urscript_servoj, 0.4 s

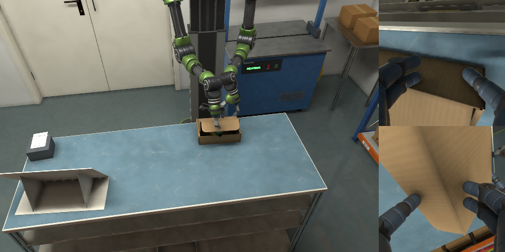R joints -20 19 78 -8 -70 -139, 586 -8 956, -17 26 -95, -94 24 23, 52, tips 0 -35 146, 12 34 147, -12 34 147. L joints -29 -8 94 -28 -81 -56, 435 61 854, 28 -32 -91, 14 95 -29, 52, tips 0 35 145, 12 -34 146, -12 -34 146. Torso joints 778. Base. Camera 1755 -231 2055, -72 4 -69, 8 100 -3
servoj([-0.3488, 0.3401, 1.3603, -0.1330, -1.2157, -2.4287]) # right
rq_move(149) # right
set_thumb([0.000, -0.035, 0.146]) # right
set_index([0.012, 0.034, 0.147]) # right
set_middle([-0.012, 0.034, 0.147]) # right
servoj([-0.5093, -0.1451, 1.6320, -0.4955, -1.4077, -0.9800]) # left
rq_move(149) # left
set_thumb([0.000, 0.035, 0.145]) # left
set_index([0.012, -0.034, 0.146]) # left
set_middle([-0.012, -0.034, 0.146]) # left
set_torso([0.778])
set_base([0.000, 0.000, 0.0000])

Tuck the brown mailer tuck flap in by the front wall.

servoj([-0.3433, 0.3393, 1.3450, -0.1329, -1.2010, -2.4275]) # right
set_index([0.012, 0.034, 0.146]) # right
servoj([-0.5093, -0.1447, 1.6321, -0.4953, -1.4088, -0.9805]) # left
set_index([0.012, -0.034, 0.147]) # left
set_middle([-0.012, -0.034, 0.147]) # left
set_base([0.000, 0.000, -0.0003])
